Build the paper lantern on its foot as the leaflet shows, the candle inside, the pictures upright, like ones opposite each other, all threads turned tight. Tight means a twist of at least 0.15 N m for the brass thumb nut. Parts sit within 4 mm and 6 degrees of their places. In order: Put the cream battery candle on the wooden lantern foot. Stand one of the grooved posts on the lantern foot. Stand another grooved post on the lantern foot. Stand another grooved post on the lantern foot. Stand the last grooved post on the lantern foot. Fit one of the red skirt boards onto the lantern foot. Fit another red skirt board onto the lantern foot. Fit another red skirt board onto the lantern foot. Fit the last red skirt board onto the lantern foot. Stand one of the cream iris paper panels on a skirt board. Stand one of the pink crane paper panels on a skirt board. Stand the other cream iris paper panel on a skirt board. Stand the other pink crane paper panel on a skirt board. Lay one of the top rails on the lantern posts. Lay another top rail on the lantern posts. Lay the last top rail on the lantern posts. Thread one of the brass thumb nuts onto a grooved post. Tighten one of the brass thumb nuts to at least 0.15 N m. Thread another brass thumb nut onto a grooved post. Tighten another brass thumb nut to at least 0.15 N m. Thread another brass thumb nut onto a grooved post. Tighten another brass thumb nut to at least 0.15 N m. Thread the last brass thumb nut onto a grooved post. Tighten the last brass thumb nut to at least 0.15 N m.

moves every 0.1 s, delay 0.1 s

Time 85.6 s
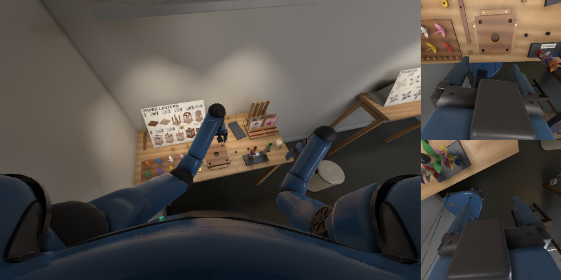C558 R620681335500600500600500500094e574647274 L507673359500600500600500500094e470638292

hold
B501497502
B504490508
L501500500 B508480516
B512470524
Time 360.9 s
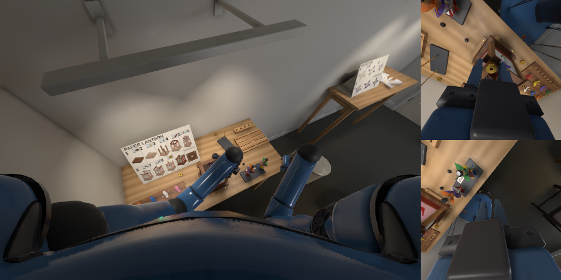C558 R598681318506599509598496478018e556654250 L524693316500600500439500421036e466650264

hold
hold
L500489500
L498478500501499500500
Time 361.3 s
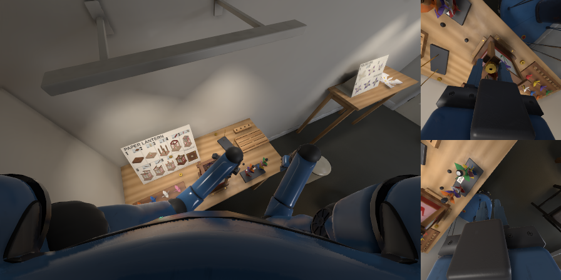C558 R598681318506599509598496478018e556654250 L524691316500600500439500421036e466650264

L493474501502495498500
L486478502503490496500
L479488504502486497500
L475499505500483499500
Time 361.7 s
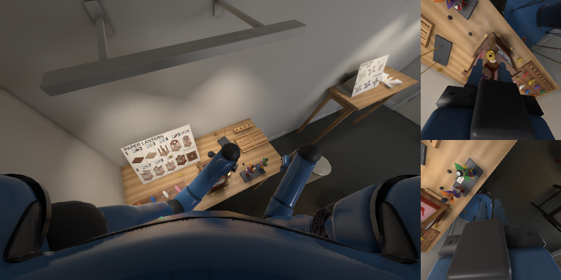C558 R598681318506599509598497478018e556654250 L519682317503600504450505413036e463651263

L475503505499481500500
L475504505499481500500
L474503505500482500500
L474503505500482500500
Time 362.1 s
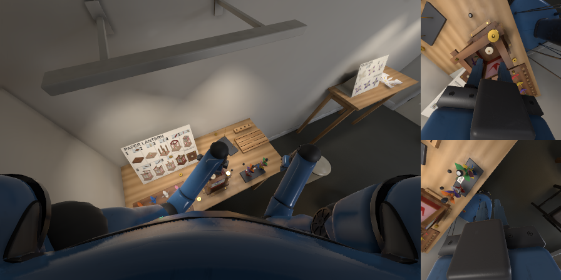C558 R598681318506599509598497478018e556654250 L507684319503600504477504403036e457652259

L475503504499481500500
L475503504499481500500
L474504505499482500500
L474504505499482501500
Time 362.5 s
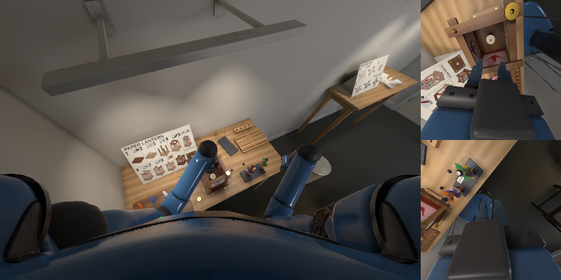C558 R598681318506599509598497478018e556654250 L496685321503600503506503400036e453653257

L475503505499482501500
L475503505499482501500
L474503505499481501500
L474504505499481501500
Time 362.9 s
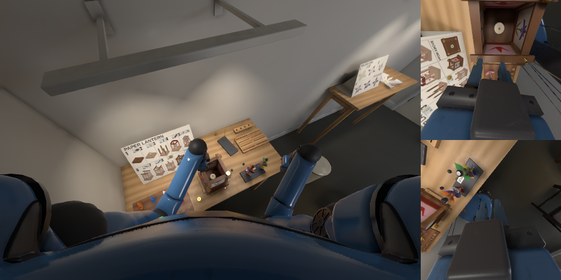C558 R598681318506599509598497478018e556654250 L485687324501600502534501406036e450654255

L475506505499482501500
L475509504499482501500
L475515504499482500500
L475521505500482500500
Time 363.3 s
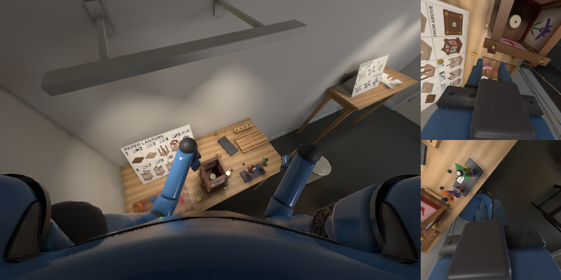C558 R598681318506599509598497478018e556654250 L473691326500600500559500419036e448654253

L474528505500481500500
L474535505500481501500
L475539505500482501500
L475540505501482500500
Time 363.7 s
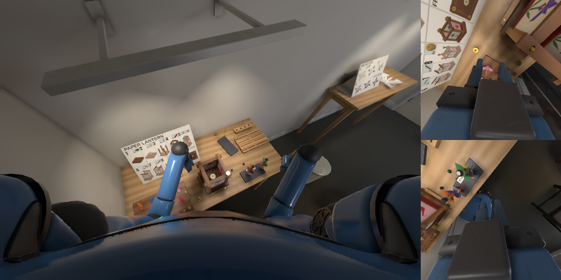C558 R598681318506599509598497478018e556654250 L462706328500600499579500439036e447654250

L474540505501482500500
L475540505500482500500
L477539505501484500500
L481536504501486501500
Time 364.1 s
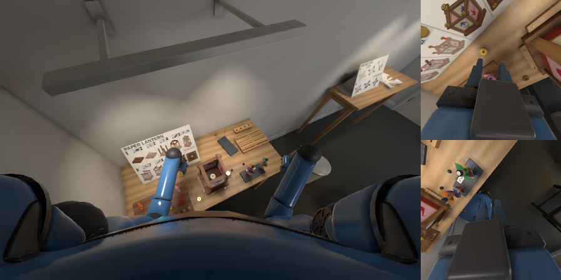C558 R598681318506599509598497478018e556654250 L451724330501600500593499462036e446654251

L489528502501491501500
L495520501
L499513500
L500507500500500500500
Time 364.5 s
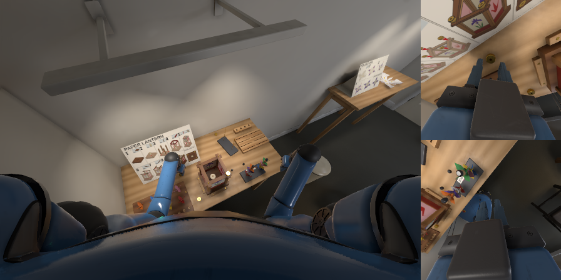C558 R598681318506599509598496478018e556654250 L448734331500600500595500470036e446654253

L500503500
L500501501
hold
L500500500
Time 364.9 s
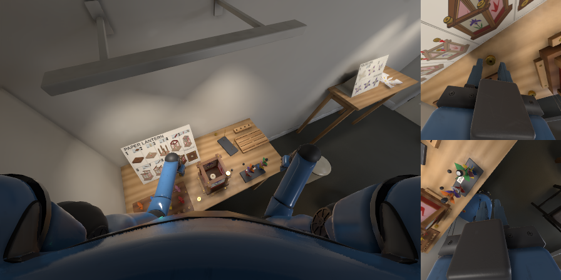C558 R598681318506599509598496478018e556654250 L448735331500600500595500470036e446654254

hold
hold
L500509499
L500518499
L500517499
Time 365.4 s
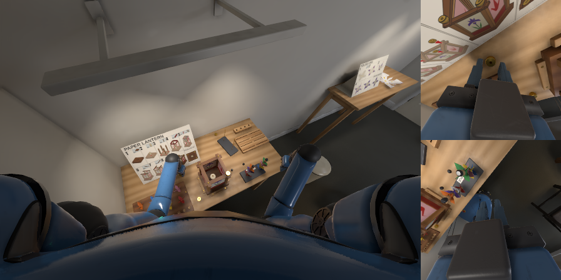C558 R598681318506599509598497478018e556654250 L448739331500600500595500470036e446654255

L500512500
L500507500
hold
hold
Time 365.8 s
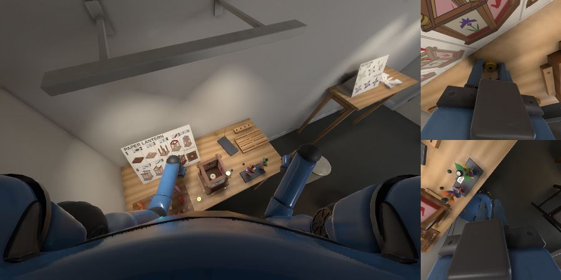C558 R598681318506599509598496478018e556654250 L448743330500600500595500470036e446653256

L500499500500500500464
hold
L500500500
hold
hold
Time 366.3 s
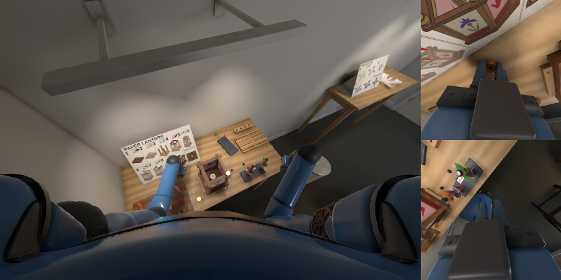C558 R598681318506599509598496478018e556654250 L448743330500600500595500470023e446653257

hold
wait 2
L502490501500499500500
L504478503500497500500
L512469509500492500500
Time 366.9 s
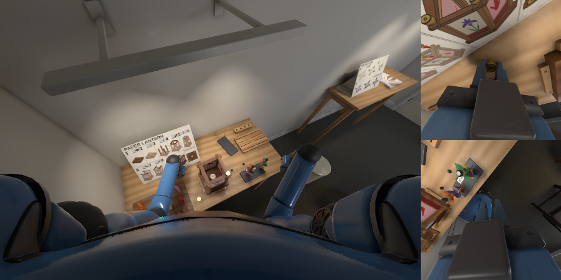C558 R598681318506599509598496478018e556654250 L449738331500600500596500472023e446654255

L520463514500487500500
L525460517499484500500
L526460519499483500500
L527461519500483500500
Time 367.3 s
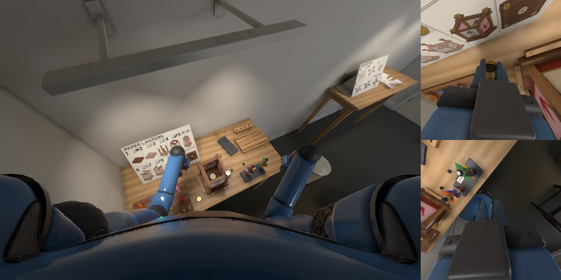C558 R598681318506599509598496478018e556654250 L459721338499600500600501495023e448653260

L528464517500482499500
L528469514500482499500
L528474511500482500500
L529476509500482500500
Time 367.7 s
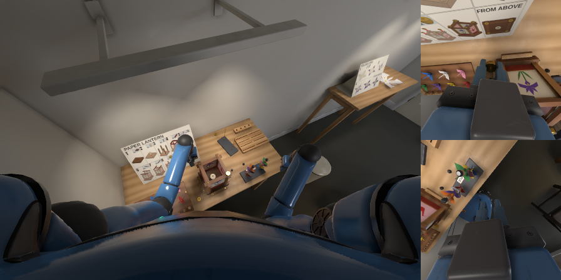C558 R598681318506599509598496478018e556654250 L471707345500600500597500522023e451651267

L529477507500483499500
L530478506500483499500
L530478504500482500500
L531478501499482500500
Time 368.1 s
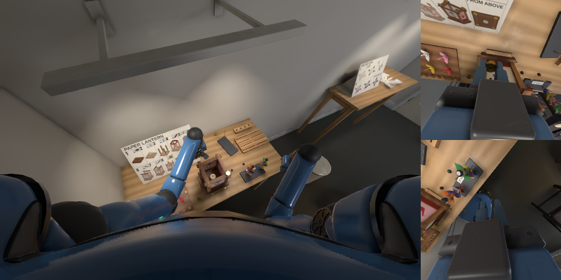C558 R598681318506599509598496478018e556654250 L485697347500600500588500548023e456649273

L531478499500482500500
L531477497500482500500
L531477495500483499500
L532478495500483499500
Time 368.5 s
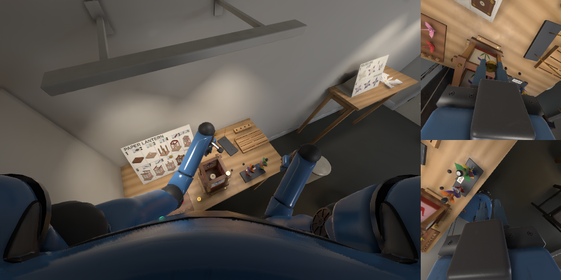C558 R598681318506599509598496478018e556654250 L498687346500600500572500570023e462647277

L531480494500483500500
L525486494499486500500
L518493496500490500500
L510501497500494500500
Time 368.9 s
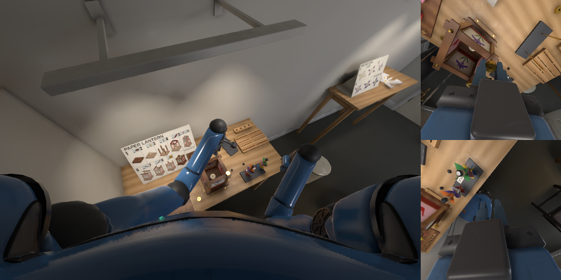C558 R598681318506599509598497478018e556654250 L510681344499600500555500583023e468645280

L504505499500497499500
L501506499
L500505500
hold
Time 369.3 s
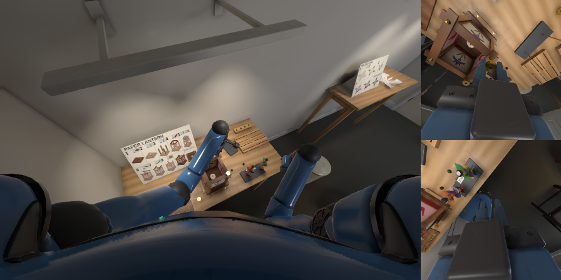C558 R598681318506599509598496478018e556654250 L511683344500600500553500585023e468645279

hold
hold
L501504499
L501508498
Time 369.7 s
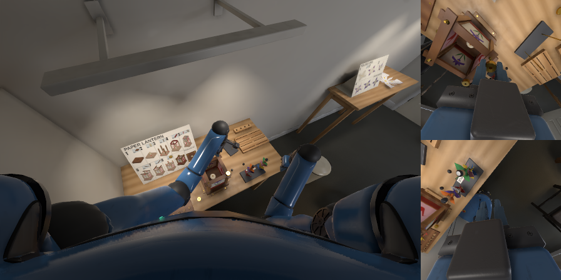C558 R598681318506599509598497478018e556654250 L511684344500600500553500585023e468645279

L501510498
L502510499
L501509499
L501506499
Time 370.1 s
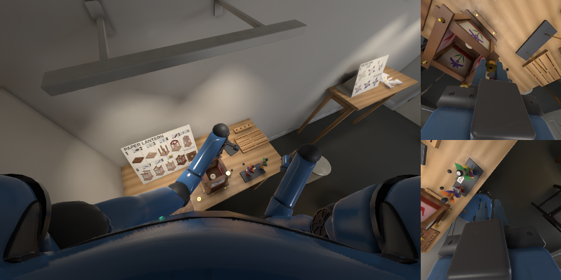C558 R598681318506599509598496478018e556654250 L512689343500600500553500585023e468645278

L500505500
L500504500
L500504500
L500503500
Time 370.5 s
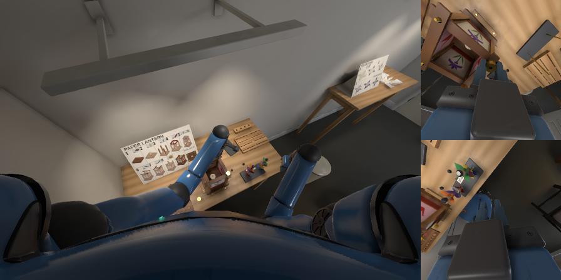C558 R598681318506599509598496478018e556654250 L512691343500600500553500585023e467645278

L500502500
hold
hold
hold
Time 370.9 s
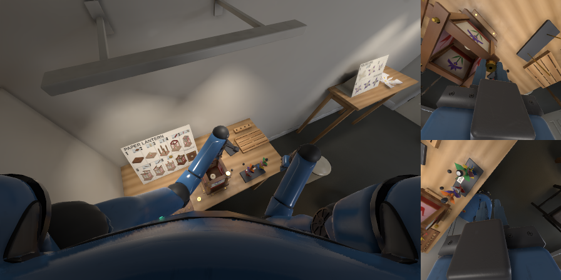C558 R598681318506599509598496478018e556654250 L512692343500600500553500585023e467646278

hold
L500500500
L500501500500504500500
L500501500500523500500
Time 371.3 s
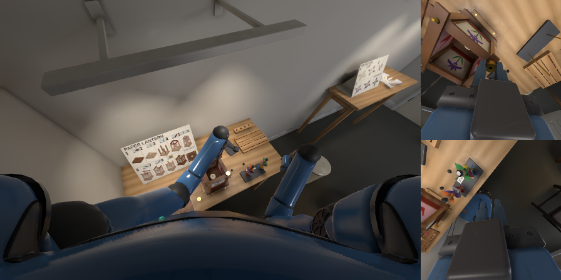C558 R598681318506599509598496478018e556654250 L512692343500600500555500583023e468645278

L500501499500543500500
L500501499500552500500
L500501500500554500500
L500501500500554500500
